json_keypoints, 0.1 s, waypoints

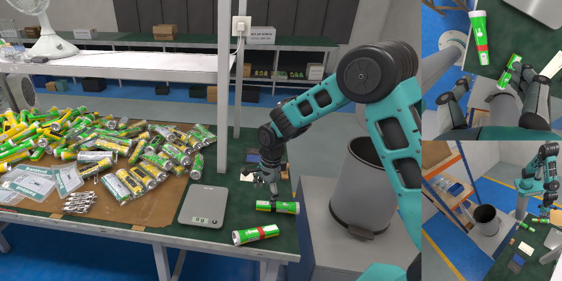R 468 -2 334, 3 -3 -100, 94 -34 4, 66, tips 0 -41 122, 19 39 123, 0 40 123, -19 39 123. Camera 49 505 921, 70 -48 -52, -57 -82 -1
{"arm": {"points": [464.9, 2.2, 454.2, 428.3, 12.9, 332.6, 508.7, -16.3, 336.0], "thumb": [0.0, -40.9, 121.6], "index": [19.3, 39.4, 123.2], "middle": [0.0, 39.5, 123.2], "ring": [-19.3, 39.4, 123.2]}}

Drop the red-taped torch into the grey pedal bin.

{"arm": {"points": [465.2, 29.3, 433.8, 430.5, 39.4, 311.7, 510.4, 9.9, 316.3], "thumb": [0.0, -40.3, 121.7], "index": [19.3, 39.8, 123.1], "middle": [0.0, 40.0, 123.1], "ring": [-19.3, 40.1, 123.1]}}
